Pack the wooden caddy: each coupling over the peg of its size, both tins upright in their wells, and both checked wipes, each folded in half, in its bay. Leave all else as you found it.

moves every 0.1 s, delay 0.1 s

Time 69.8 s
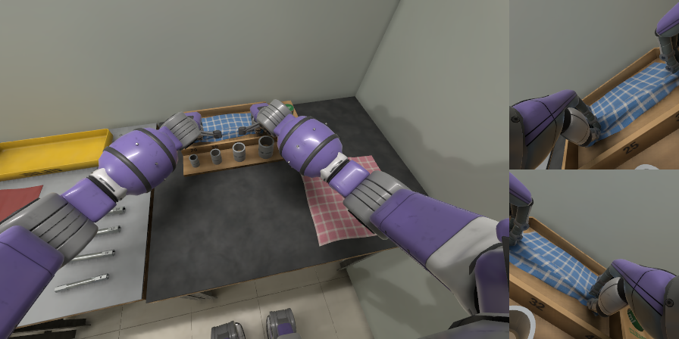C556 R502629380496598519481480596000t516543623i521557627m504554625r488555622e556584288 L454629371496598519519520404000t516455622i521444626m504445625r487445621e424574272 E489556

R500498500t499482501i500513499m500511500r500509500 L500498500t499517501i500489500m500488500
R500497500t500492500i500507500r500508500 L500497500t500507500m500494500r500494500
R500496500t500499500i500502501 L500496500
R500494500t500502500i500499501 L500494500t500499500
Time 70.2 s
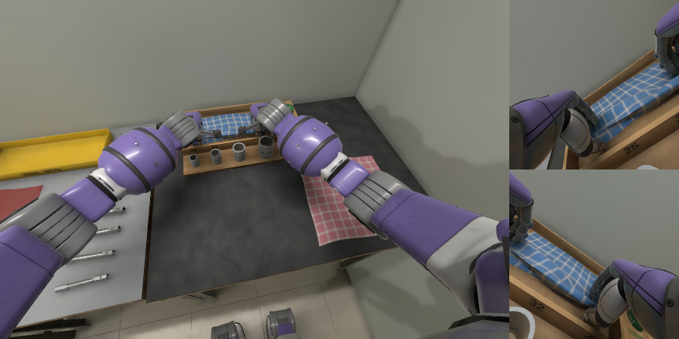C556 R502629380496598519481480596028t515524624i521568625m504567625r488566622e556584288 L454628371496598519519520404028t515475624i521433625m504432625r487433621e424574272 E489556

R500488500 L500488500t500499500
R500482500 L500482500
R501475500t500501500 L499483501
R503470499 L500491500
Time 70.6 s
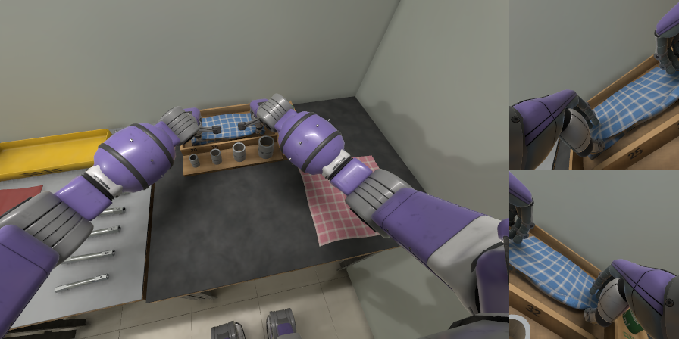C556 R502624380496598520481480596027t515526624i521567626m504567625r488568621e557584289 L454624370496598520519520404027t515474624i521433625m504433625r487433621e423573272 E489556

R514470493499500500500 L505492497
R529473484498501500500 L513485493e497496503
R542481477497501500500 L526481487499501500500
R548489474497501500500e547498483 L540485480497501500500
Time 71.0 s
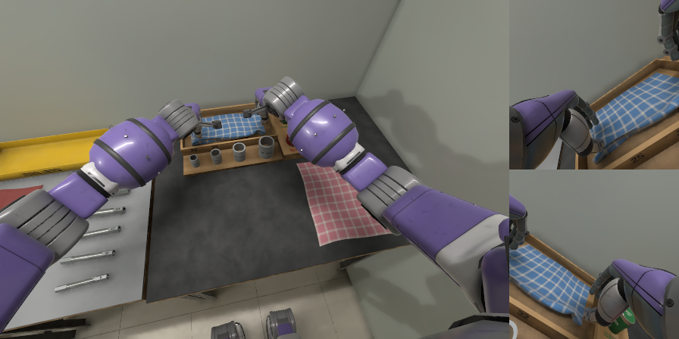C556 R506614378496598519481481596026t515526624i521567626m504567625r488568622e564582289 L456620370496598519519520404027t515474624i521433625m504433625r487433621e422572273 E489556

R550497473496501499500e548495479 L550490475496501499500
R551501473496501499500 L553494474496501499500
R550503473496501499500 L552496473497502500500
R550506472 L551498473497502500500
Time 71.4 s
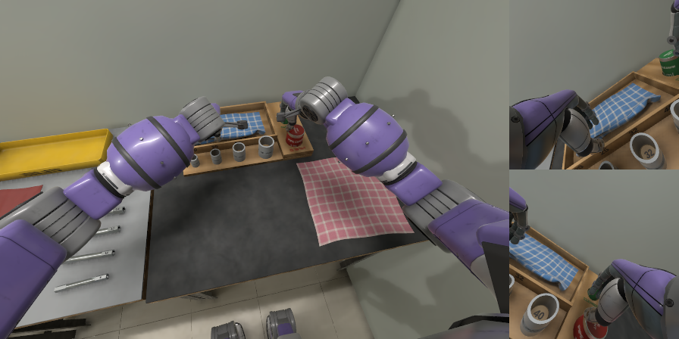C556 R527609366497599515483485597026t515526624i521567626m504567625r488568621e583581280 L475614360497599516518516403026t515474624i521433625m504433625r487433621e427573274 E489556

R549507473497501500500 L551498474497501500500e528506505
R550509473496501500500 L553500474496501499500e531505506
R550511474496502499500 L553501473496501499500e534505504
R549513474497502499500 L553502473496502500500e536506502
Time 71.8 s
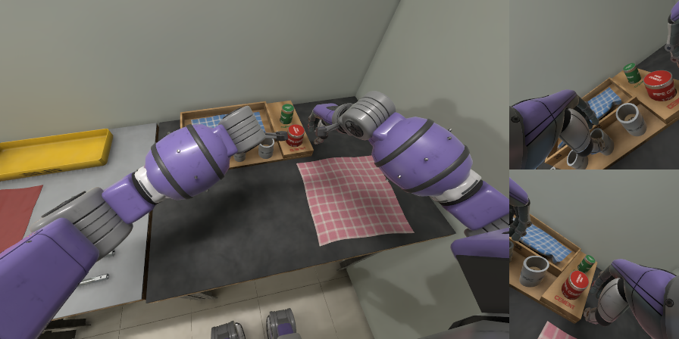C556 R547612355498599511484489598026t515526624i521567626m504567625r488568621e600575268 L496613349498599512516512402026t515474624i521433625m504433625r487433621e438576276 E489556

R548513474497501500500 L551504474497501500500e536502502
R548513473496501500500 L551508473497501500500e533495507
R548512474497501499500 L550510474497501499500e531486511
R549514474497501499500 L551513474497502499500e533482513
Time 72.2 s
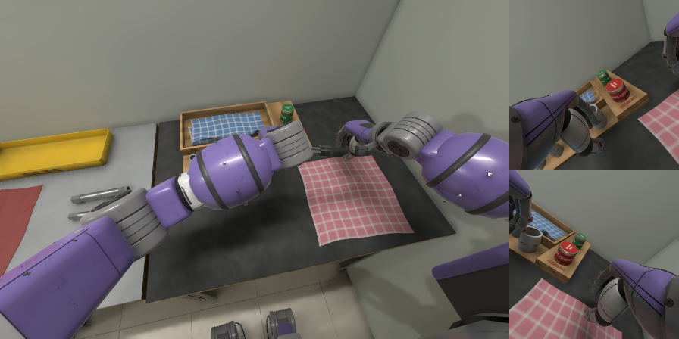C556 R567617344498600507486493599026t515526624i521567626m504567625r488568621e615563255 L517615338498600507514507401026t515474624i521433625m504433625r487433621e453577277 E489556

R548513475497501499500 L549515475497501499500e536487506
R546514474496501499500 L548518475497501500500e541496496
R541514477 L542519478497501499500e538502490
R531515482498501500500 L532518484498501499500
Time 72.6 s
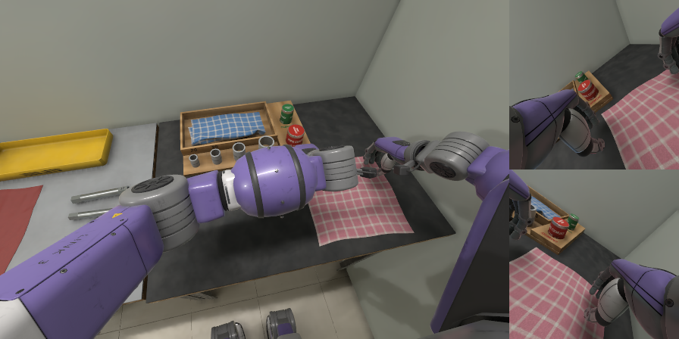C556 R587623333499600503487497599026t515526624i521567626m504567625r488568622e623547246 L537622327499600503513503401026t515474624i521433625m504433625r487433621e468572280 E489556

R520512488 L519514490
R508506495499501499500 L508506496499501500500
R502502499
hold
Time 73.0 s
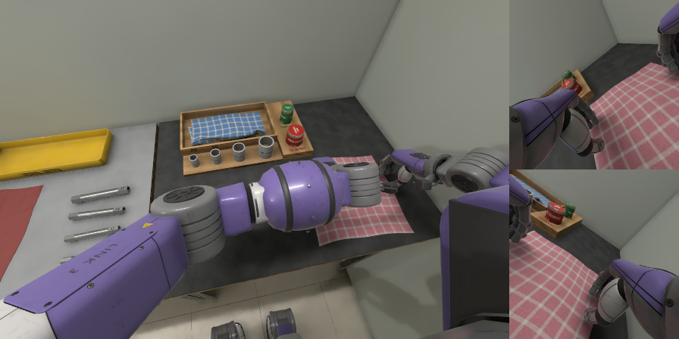C556 R596627328499600501488498599026t515526624i521567626m504567625r488568621e624545241 L546627322500600501512501401026t515474624i521433625m504433625r487433621e477573276 E489556

hold
Re498508495
Re493524487
Re488536481
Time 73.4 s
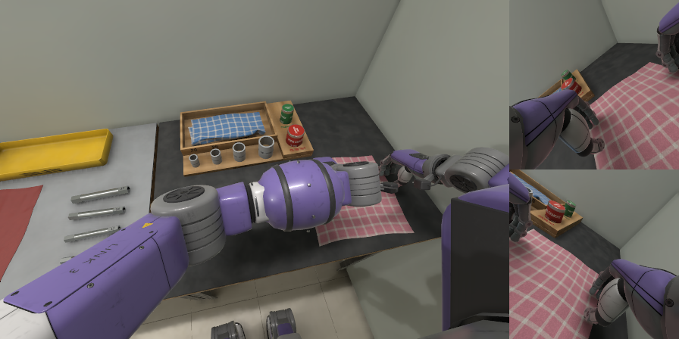C556 R596627328500600501489499599026t515526624i521567626m504567625r488568621e624546241 L547627322499600500511500401026t515474624i521433625m504433625r487433621e477573276 E489556

Re482544480
Re478545482
Re473546485
Re470545489
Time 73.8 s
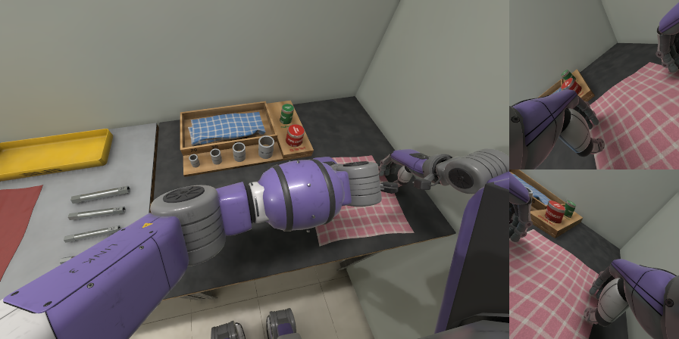C556 R596627328500600501489499599026t515526624i521567626m504567625r488568621e617562233 L547627322499600500511500401026t515474624i521433625m504433625r487433621e476573276 E489556

Re466544494
Re462542498
Re459539502
Re456538507
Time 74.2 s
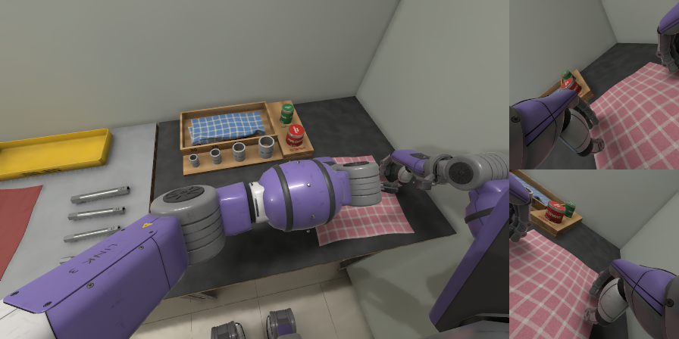C556 R596627328500600501488499599026t515526624i521567626m504567625r488568621e604580230 L547627322499600500511500401026t515474624i521433625m504433625r487433621e476573276 E489556

Re455534512
Re454530516
Re459522517
Re474513512
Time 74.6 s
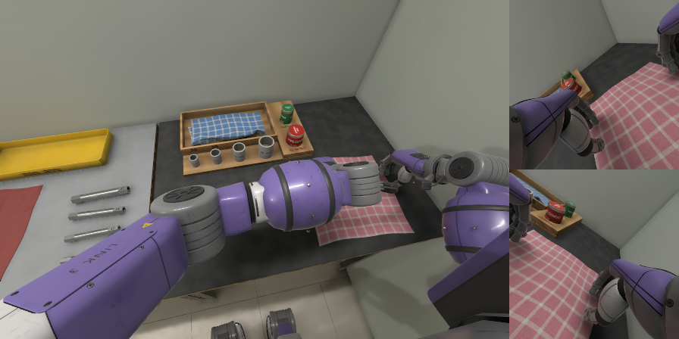C556 R596627328500600501488499599026t515526624i521567626m504567625r488568621e585594233 L547627322499600500511500401026t515474624i521433625m504433625r487433621e477573276 E489556

hold
hold
hold
hold
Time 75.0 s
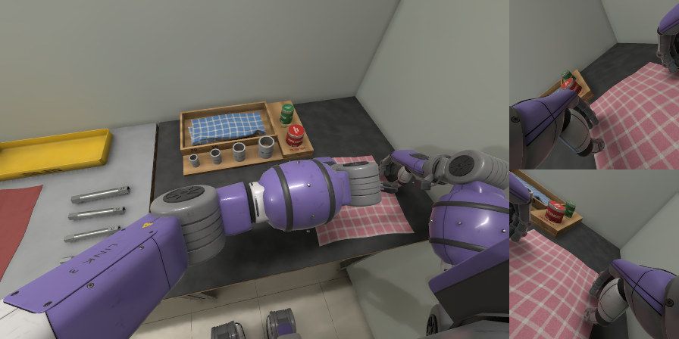C556 R596627328500600501488499599026t515526624i521567626m504567625r488568621e579597236 L547627322499600500511500401026t515474624i521433625m504433625r487433621e477573276 E489556

Lt500517500i501508500m499508501r500508501
Lt500528500
Li500508500m500508501r500509500
Lt500516499i499508499m500507499r500507499
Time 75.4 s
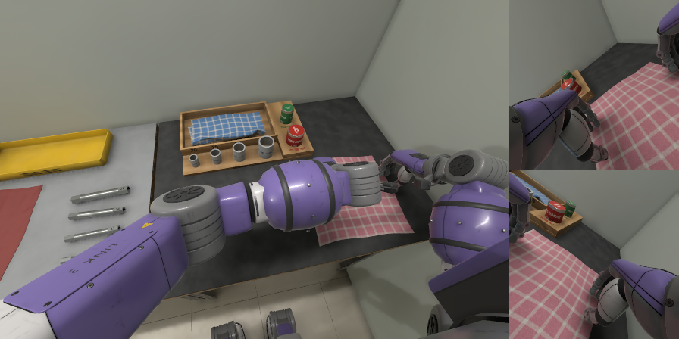C556 R596627328500600501488499599026t515526624i521567626m504567625r488568621e579597236 L547627322499600500511500401040t515494625i522440625m504439626r487440622e477573276 E489556

Li499506500
Lt500504500i500503500
hold
hold
hold
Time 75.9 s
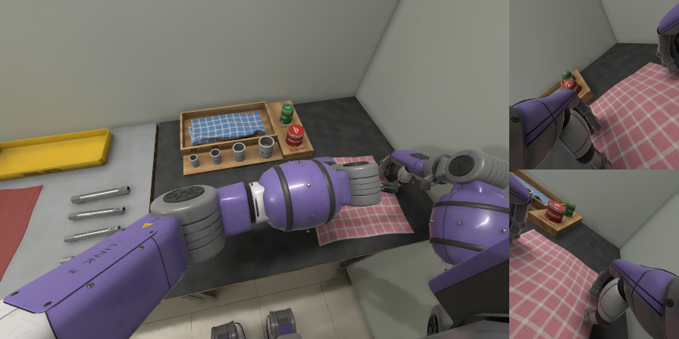C556 R596627328500600501489499599026t515526624i521567626m504567625r488568621e579597236 L547627322499600500511500401045t515505624i521446625m504445625r487445621e477573276 E489556

Rt500489500i500494500m500492500r500493500
Rt500474500i501492500m500492501r499492501
Rt501474501i501492500m500492501r499492501
Rt500482500i500492500m500493500r500492500
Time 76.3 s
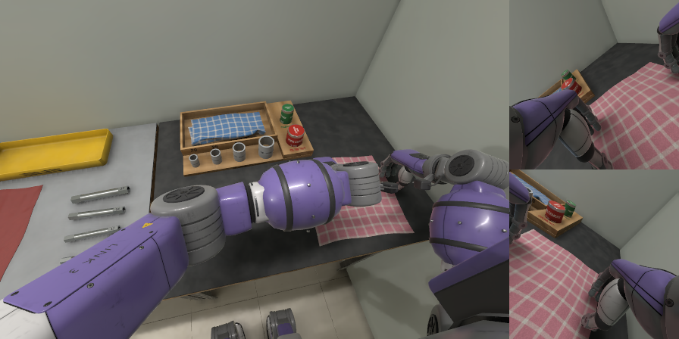C556 R596627328500600501489499599031t515515625i521562626m504561626r487563622e579597236 L547627322499600500511500401045t515505624i521446625m504445625r487445621e477573276 E489556

Rt500490499
hold
hold
Rt500499500
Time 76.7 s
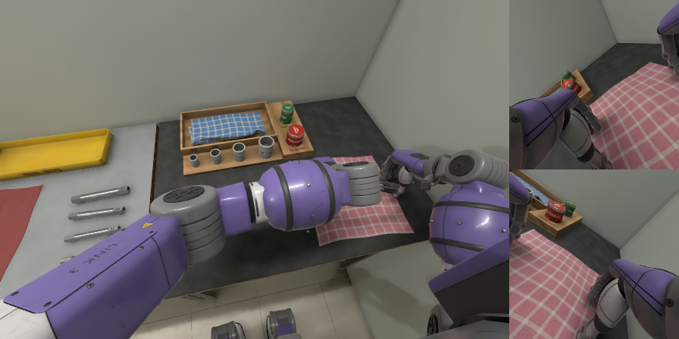C556 R596627328500600501489499599044t515495624i521554626m504555626r487555622e579597236 L547627322499600500511500401045t515505624i521446625m504445625r487445621e477573276 E489556

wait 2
R498508500 L502509500500502500500
R497517500 L504517500500504499500
R497521499 L503520500
R499518499499500500500 L501517501
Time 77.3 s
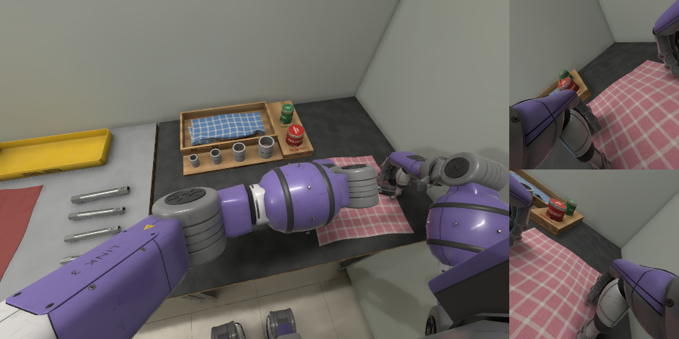C556 R596630328500600501488499599045t515495624i521554626m504555626r487555622e578598236 L547630322500600500509500400045t515505624i521446625m504445625r487445621e477574275 E489556

R499511499 L501511500
L500505499
R500505499 L500505499500501500500
hold
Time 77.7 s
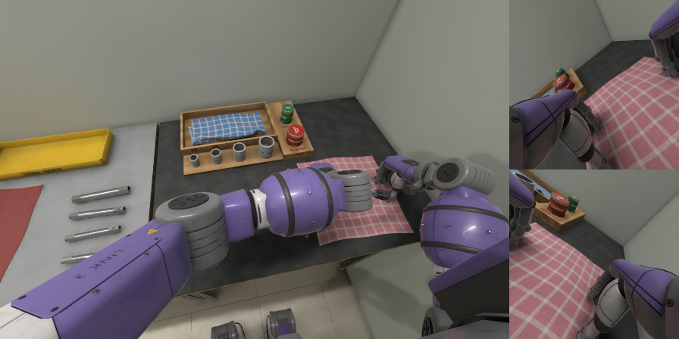C556 R595634328500600501489499599044t515495624i521553625m504554625r487555622e577598236 L548634323501600501508501400045t515506624i521446625m504446625r487445621e478575274 E489556

hold
Lt500492500
Lt500477500
Lt500462500
Lt499468500
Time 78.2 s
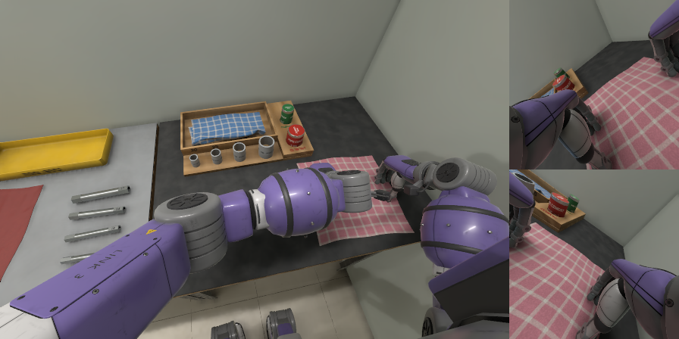C556 R595634328500600501489499599044t515495624i521553625m504554625r487555622e577598236 L548634323501600501507501400039t515500625i521446625m504446625r487445621e478575274 E489556

Lt500471499
Lt502467496
Lt503464493
hold
